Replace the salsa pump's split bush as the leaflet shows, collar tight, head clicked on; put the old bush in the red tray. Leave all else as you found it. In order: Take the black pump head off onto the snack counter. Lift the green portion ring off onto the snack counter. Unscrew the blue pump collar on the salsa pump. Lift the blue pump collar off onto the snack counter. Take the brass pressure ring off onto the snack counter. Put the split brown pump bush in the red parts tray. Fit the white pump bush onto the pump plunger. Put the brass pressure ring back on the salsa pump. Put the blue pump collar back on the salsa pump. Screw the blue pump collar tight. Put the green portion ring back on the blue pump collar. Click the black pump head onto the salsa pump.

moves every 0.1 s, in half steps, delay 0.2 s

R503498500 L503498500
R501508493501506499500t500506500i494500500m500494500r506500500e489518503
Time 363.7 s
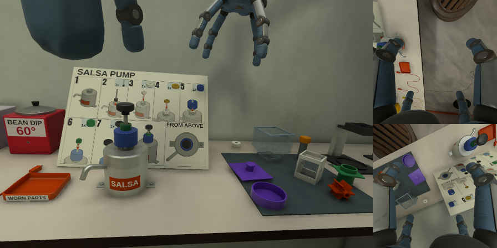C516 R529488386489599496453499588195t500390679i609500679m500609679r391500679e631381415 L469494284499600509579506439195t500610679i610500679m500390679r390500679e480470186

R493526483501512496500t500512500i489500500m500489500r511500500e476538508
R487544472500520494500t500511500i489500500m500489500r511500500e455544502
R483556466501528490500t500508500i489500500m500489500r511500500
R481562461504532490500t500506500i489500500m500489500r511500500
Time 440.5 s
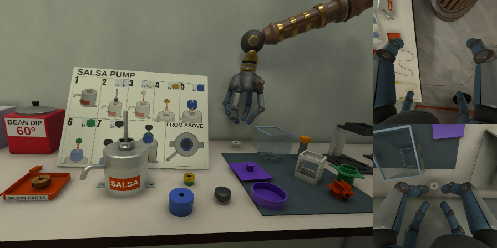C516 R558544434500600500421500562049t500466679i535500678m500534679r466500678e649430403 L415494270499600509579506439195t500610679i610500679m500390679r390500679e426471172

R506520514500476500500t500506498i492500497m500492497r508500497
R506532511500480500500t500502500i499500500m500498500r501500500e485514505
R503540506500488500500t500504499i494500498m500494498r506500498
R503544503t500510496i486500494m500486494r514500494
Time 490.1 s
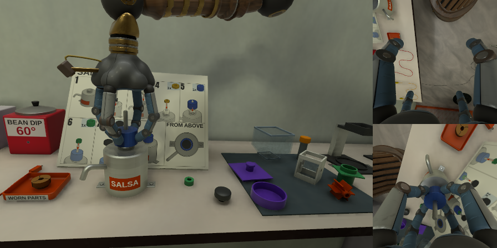C516 R467540359500600500529500596046t500468678i533500678m500534678r467501678e560446401 L415494270499600509579506439195t500610679i610500679m500390679r390500679e426470171

Rt500501500i499500500m500499500r501500500
Rt500499500i501500500m500501500r499500500
Rt500499500i501500500m500501500r499500500
R503498500500492500500t500498499i501500499m500501499r499500499
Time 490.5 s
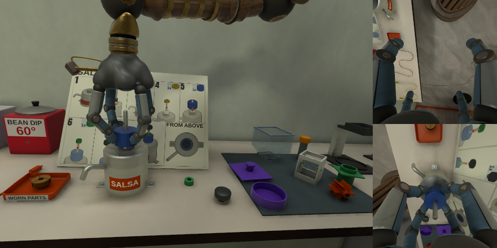C516 R467540359500600501565500576048t500467678i534500679m500535679r466500678e560449401 L415494270499600509579506439195t500610679i610500679m500390679r390500679e426470171

R503498500500482500500t500498499i502500499m500501499r498500499
R503498500500460500500t500494500i505500500m501505500r495500500
R504498498500432500500t500495501r495500501e492484500
R504498498500412500500
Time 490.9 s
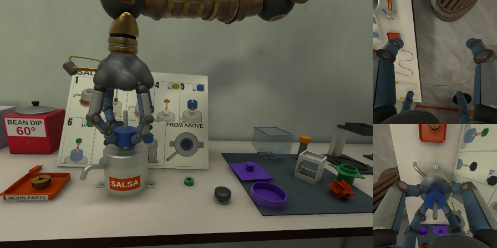C516 R467540359500600501557500582054t500464677i537500678m499538678r463500678e560449401 L415495270499600509579506439195t500610679i610500679m500390679r390500679e426470171

R503498500500406500500m500501500e493478502
R503498500499406499500t500499500i501500500e493476502
R503498500499406499500
R504500498500408500500e490480499
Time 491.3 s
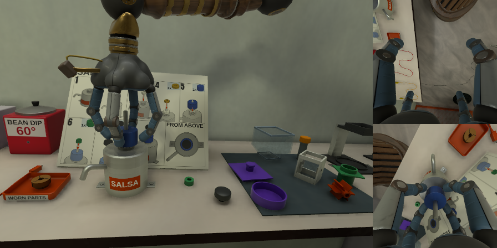C516 R467540358500600501494499600062t500459679i541500679m500541679r459500679e559445401 L415494270499600509579506439195t500610679i610500679m500390679r390500679e425470171

R506498500500408500500
R503496500500406500500e494482500
R503498500500406500500
R503498500500406500500e493486499
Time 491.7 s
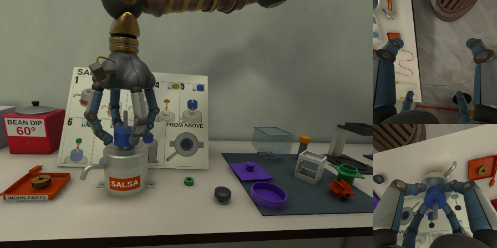C516 R467540359500600500430500572063t500459678i541500679m500541679r459500679e558440402 L415495270499600509579506439195t500610679i610500679m500390679r390500679e426470171

R503498500500406500500e489480498
R501498501500406500500
R503500500500408500500e491486498
R503498500500408500500
